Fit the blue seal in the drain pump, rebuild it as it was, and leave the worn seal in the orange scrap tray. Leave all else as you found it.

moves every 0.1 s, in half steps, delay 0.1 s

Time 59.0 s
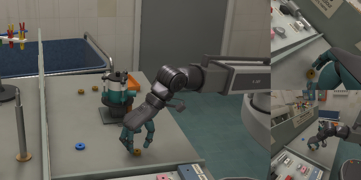C525 R509658493500600500410500457036t515520622i524571623m506571623r492532578l482532570e552614522

R482432562500506500500t500505500
R479428573500506500500t500504499i500497499m500497499l501500500
R475428580500506500500t500502500i500499500m500499500l500500501
R474432582500508500500
R474434585500508500500m500501500
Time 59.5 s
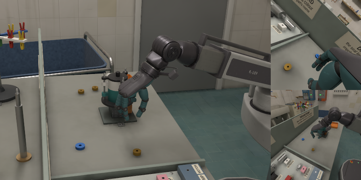C525 R504639511500600500408500462028t515525622i524569623m506569623r492532578l482532570e549599535

R475436587500508500500i500501500m500501500
R473438588502508499500
R474440590502506499500
R472444591501506502500
R472450591501508502500
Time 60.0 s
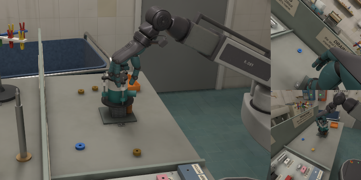C525 R497622534500600500405500468030t515525622i524570623m506570623r492532578l482532571e543584552

R474464582502506499500
R479478571502504499500
R484498550500504500500
R490514528
R495514512
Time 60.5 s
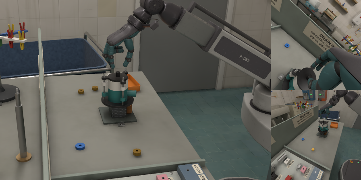C525 R492616552500600499404500473030t515525622i524570623m506570623r492532578l482532571e539578567

hold
R498500501
hold
R498502501
R498514501
R498528501t500502500i500498500m500499500
R498528501t500505500i500495500m500495500
